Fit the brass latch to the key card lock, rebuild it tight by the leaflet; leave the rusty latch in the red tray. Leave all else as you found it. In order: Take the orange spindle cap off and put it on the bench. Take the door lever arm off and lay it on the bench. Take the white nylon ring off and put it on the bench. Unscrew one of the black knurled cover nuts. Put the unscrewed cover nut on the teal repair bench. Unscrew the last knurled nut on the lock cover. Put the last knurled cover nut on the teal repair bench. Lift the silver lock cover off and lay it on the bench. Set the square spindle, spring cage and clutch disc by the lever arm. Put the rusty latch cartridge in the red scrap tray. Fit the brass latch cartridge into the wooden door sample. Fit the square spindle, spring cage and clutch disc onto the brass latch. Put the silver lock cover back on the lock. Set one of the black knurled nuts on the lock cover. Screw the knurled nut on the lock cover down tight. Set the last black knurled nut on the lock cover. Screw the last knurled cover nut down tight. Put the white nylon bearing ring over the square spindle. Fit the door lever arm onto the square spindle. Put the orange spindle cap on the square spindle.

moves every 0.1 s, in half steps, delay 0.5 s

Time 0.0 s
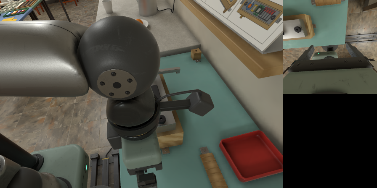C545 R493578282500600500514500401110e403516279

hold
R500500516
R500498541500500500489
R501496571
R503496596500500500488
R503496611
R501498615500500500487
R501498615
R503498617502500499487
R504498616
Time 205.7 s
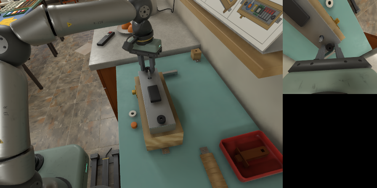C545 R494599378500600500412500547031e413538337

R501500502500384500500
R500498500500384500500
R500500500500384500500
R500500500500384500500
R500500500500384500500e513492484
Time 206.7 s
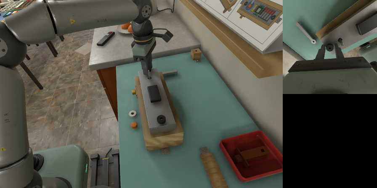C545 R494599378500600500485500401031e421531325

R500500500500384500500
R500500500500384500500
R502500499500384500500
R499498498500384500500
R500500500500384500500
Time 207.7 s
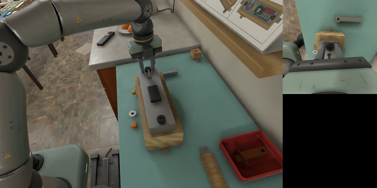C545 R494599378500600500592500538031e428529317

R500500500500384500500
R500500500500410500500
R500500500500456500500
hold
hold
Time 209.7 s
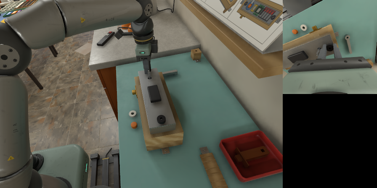C545 R494599378500600500525500597022e431529315

R499500498499618498500
R499500498500618500500
R499500498500616500500e483504517
R499500498500616500500
R499500498500616500500
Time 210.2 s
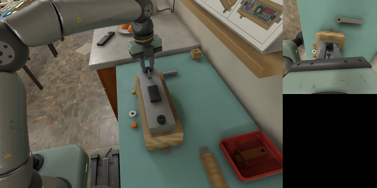C545 R494599379499600500598500522022e428529318

R499500498500616500500
R499500498500616500500
R499500498500616500500e482508522
R499500498500616500500
R499500498500616500500
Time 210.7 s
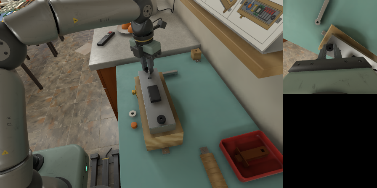C545 R494599379500600500554500416022e423530322

R499500498500618500500
R499500498500618500500
R500500500500616500500e482514528
R500500500500616500500
R500500500500616500500
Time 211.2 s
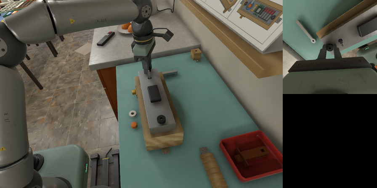C545 R494599378500600500459500409022e420532327

R500500500500616500500
R500500500500590500500
R500500500500544500500
hold
hold
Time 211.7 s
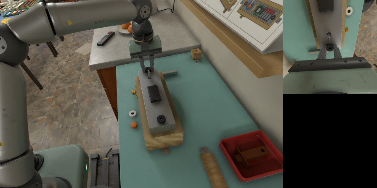C545 R494599378500600500400500496022e416535333

R500500500500498500510
hold
R500500500500500500500
hold
R500500500500492500500e498504504
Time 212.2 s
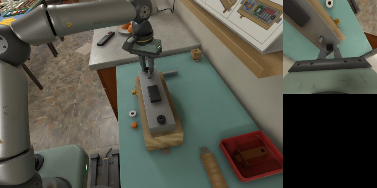C545 R494599378500600500412500547022e413537337

R500500500500454500500
R500500500500414500500
R500500497500396500500
R500500500500392500500
R498500501500392500500
R500500500500392500500e513490481
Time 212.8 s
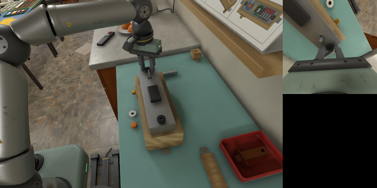C545 R494599378500600500409500541032e414537336

R500500500500392500500
R501500502500394500500
R500498500500392500500
R500500500500392500500
R500500500500392500500
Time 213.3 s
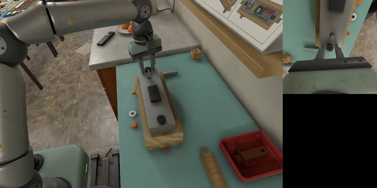C545 R494599378500600500411500455032e417534330

R500500500500392500500e511496488
R500500500500392500500
R500500500500392500500
R502500499500392500500
R500500500500392500500
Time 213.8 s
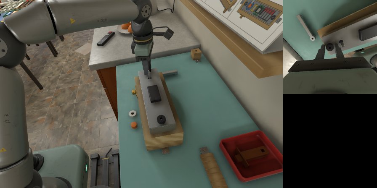C545 R494599379500600500492500400032e421531325

R499500498500394500500
R500500500500400500500e508498494
R500500500500438500500
R498500501500478500500
hold
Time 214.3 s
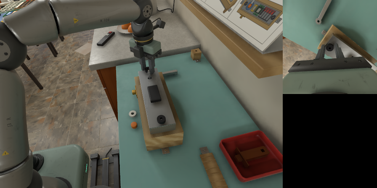C545 R494599378500600501582500442032e425530321

hold
R500500500500502500482
hold
hold
hold
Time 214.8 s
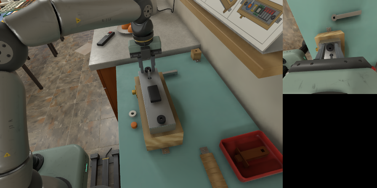C545 R494599378500600500600500507032e427529319

R500500500500506500500
R500500500500544500500
R500500500500584500500
R500500500498600501500
R500500500498602501500
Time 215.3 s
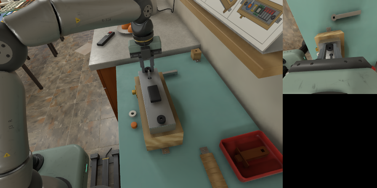C545 R494599378500600501600500507023e427529319

R500500500500602500500
R500500500500604500500e483504517
R500500500500604500500
R500500500500602500500
R500500500500602500500
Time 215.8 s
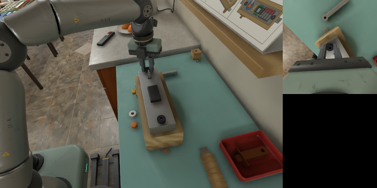C545 R494599378500600500585500448023e425530321

R500500500500604500500
R500500500500604500500e484510521
R500500500500604500500
R500500500499604498500
R500500500499596498500
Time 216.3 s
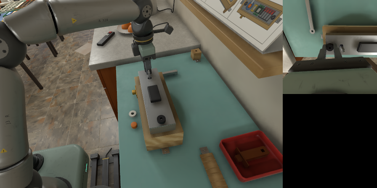C545 R494599378500600500514500401023e422531324

R499500498500560500500
R499500498500524500500
hold
hold
R499500498500532500500
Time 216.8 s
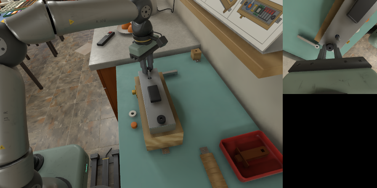C545 R494599379500600500425500434023e418533329

R499500498500558500500
R499500498500542500500
hold
R499500498500502500500
hold
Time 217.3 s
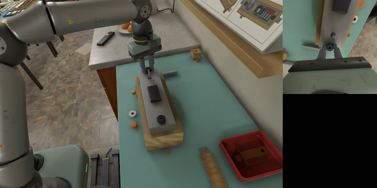C545 R494599379501600500409501459024e417534331

R500500500500500500510
hold
hold
hold
hold
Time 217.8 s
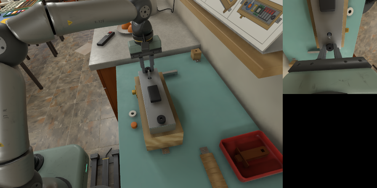C545 R494599378501600500401501483023e416534332

hold
R499484498
R497466497500498500500
R493450488500488500500e496490485
R485444476498474501503e490480472
R468458451500452500500e477460441
R456484427501432502500
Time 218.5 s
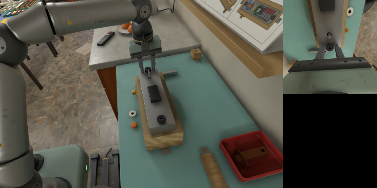C545 R494599378501600500401501483033e416535332

R448516418498416501500
R451544421498404501505
R456566430500398500500
R463584440500400500500
R472598456498406501500
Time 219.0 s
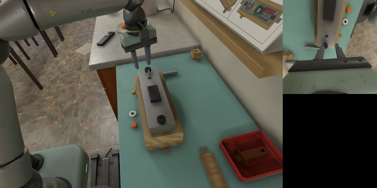C545 R489587370501600500410501456036e413529324

R482600471498418501500
R490582485500446500500
R495558494500476500500
R497530497500492500500
hold
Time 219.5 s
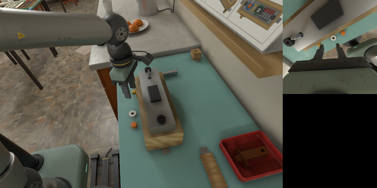C545 R477604351500600500479501402041e409519298

hold
hold
R504520502e498504523
R505540503
R503538503499500498500
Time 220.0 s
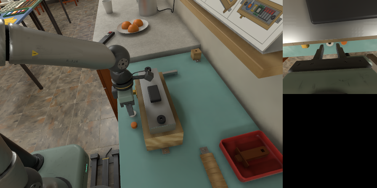C545 R474621348500600500514500401041e410519301

R502524499
R500514500
hold
hold
R500500500500500500460
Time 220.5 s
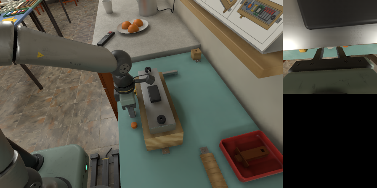C545 R475626349500600500514500401041e410521306

hold
hold
hold
hold
hold
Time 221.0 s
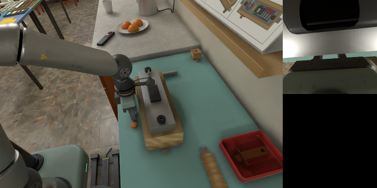C545 R475628349501600500514500401041e411521307

R500494500
R500482500
R500452500500508500500
R501422502500516500500
R505398506500528500500
R509386511500540500500
R515384516500548500500
R523388522501552502500
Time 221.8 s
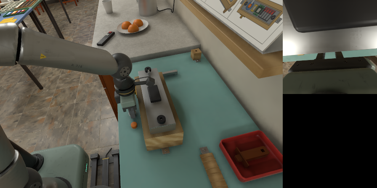C545 R475627349501600500514500401029e411521306

R536402535500550503500e505512550
R549420548498546501500e512522584
R557456560499540498500e523534598
R561492561500534500500
R553526552500524500500
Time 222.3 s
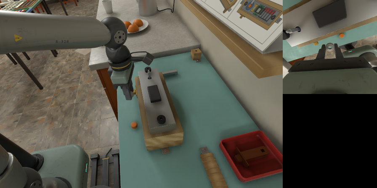C545 R478596351501600500479500402029e409518296

R539544538500514500500
R519534520502508499500
R508520506
hold
hold
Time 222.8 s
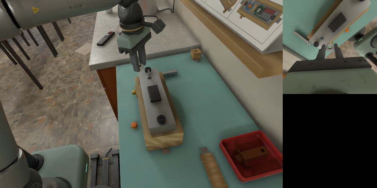C545 R490582363500600499446499416029e414525316

hold
R500502500
R503504500
R502510499
R500516500
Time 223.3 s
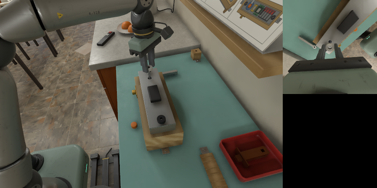C545 R496589368500600500440500420029e417529323

R500518500
R500516500
hold
R500502500
hold
hold
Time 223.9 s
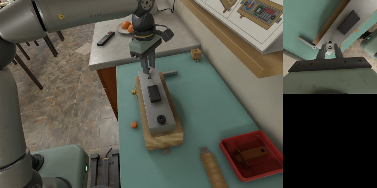C545 R496591368500600500440500420029e417529323

R500518500
R500534500
R498532501
R498520501
R500508500
hold
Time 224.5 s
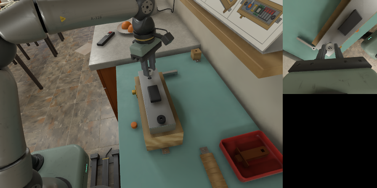C545 R496593368500600500440500420029e417529323

hold
R500502500500500500514
hold
hold
hold
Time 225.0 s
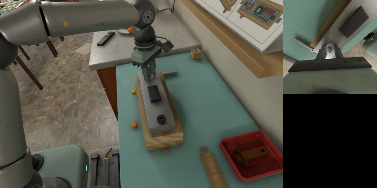C545 R496599368500600500440500420029e417530324

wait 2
R500482500
R500462500
R502452499
R501450502500498500500
R503456513500496500500
R508468529500490500497
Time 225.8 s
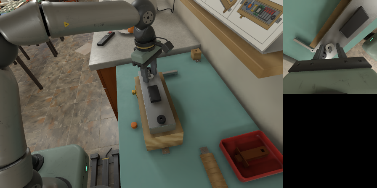C545 R496599368500600500440500420043e417530324

R519490554500476500500
R525510578501462502500e541546557
R528536588500450500500
R528554588500442500496
R526566579500438500500
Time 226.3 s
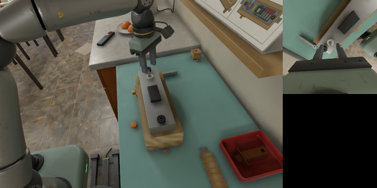C545 R496588369501600500441500419043e418529323

R523578572500438500500
R516586557503444500500
R513588541503454500500
R508572522502470499500
R505552509500486500497
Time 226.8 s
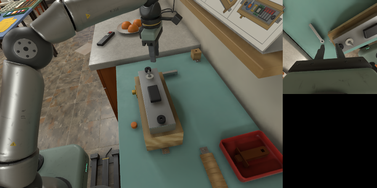C545 R503594391500600499481499402036e433545339

R501524502500494500500
hold
hold
R500500500
hold
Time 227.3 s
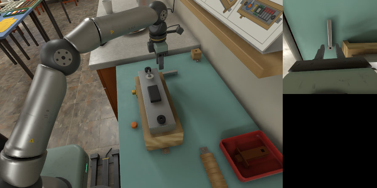C545 R507614403500600500521500402036e438554344

hold
hold
R499518496500510500500
R498538494500518500500
R499546496500514500500e489506512
R500544500
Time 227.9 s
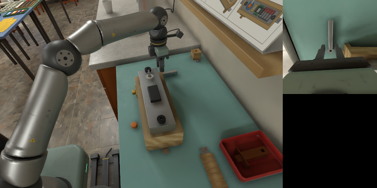C545 R507617403500600500524500403033e438555345

R498530501
R500514500
hold
hold
R500500500500500500467
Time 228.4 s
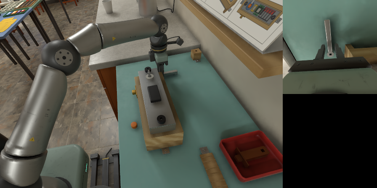C545 R507625402500600500515500401033e437555346

hold
hold
hold
hold
hold
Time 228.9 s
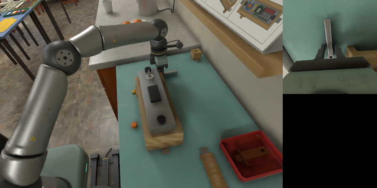C545 R507628402500600500515500401015e437556347

R500494500
R502484499
R501454494
R498426491
R498404481
R497396471
R494396455500502500500
R493404444
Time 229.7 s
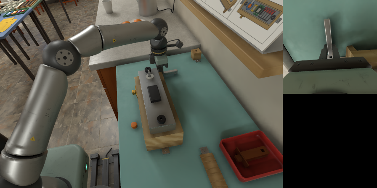C545 R507626402500600500515500401015e437555346

R493414431
R494424420e474452452
R492444414e468454451
R491468420
R495498440
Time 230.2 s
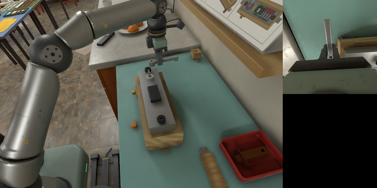C545 R506599394500600500514500401015e434544337

R496520464
R497524484
R499514496
hold
hold
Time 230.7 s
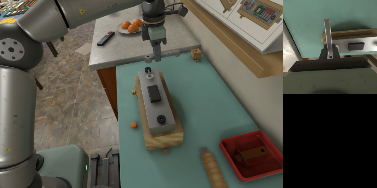C545 R504584375500600500514500401015e428534326

hold
R501516502500502500500
R501530502
R500524500
hold
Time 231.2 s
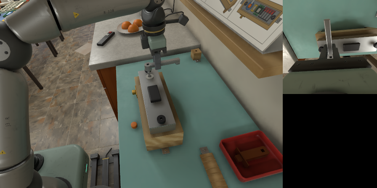C545 R503588370500600500514500401015e426531323

hold
hold
R500508500
R500518500
R500520500
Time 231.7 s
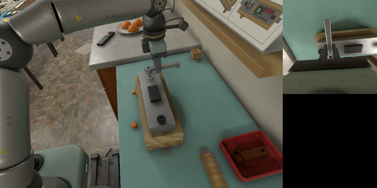C545 R503593370500600500513500401015e426532324

R500516500
R500508500
hold
R500500500
hold
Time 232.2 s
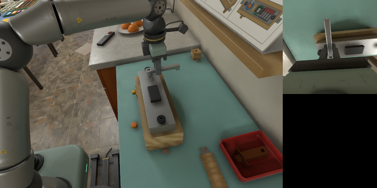C545 R503595370500600500513500401015e426532324

R500500500500500500518
hold
hold
hold
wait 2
R500478500
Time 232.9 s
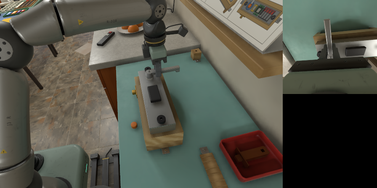C545 R503597370500600500513500401015e426532324

R497456497
R489450483
R475458466
R456476440
R440496417500500500503
R432520408
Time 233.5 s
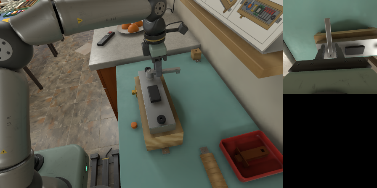C545 R503594370500600500513500401033e426532324

R433542412
R441566422
R450580432498500501504
R463594448
R472600463
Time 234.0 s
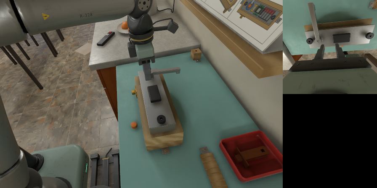C545 R492588355500600500513500401036e417523309

R485584479
R494558492
R499530498
hold
hold
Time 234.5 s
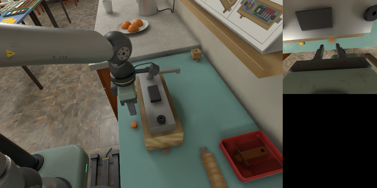C545 R478612336500600500513500401040e410517288

hold
R500520500
R500538500
R500538500e503504529
R500530500502498499500
R500520500
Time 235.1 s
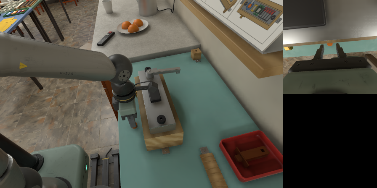C545 R477620335500600500513500401040e411518291

hold
R500502500
R500500500500500500460
R500500500
hold
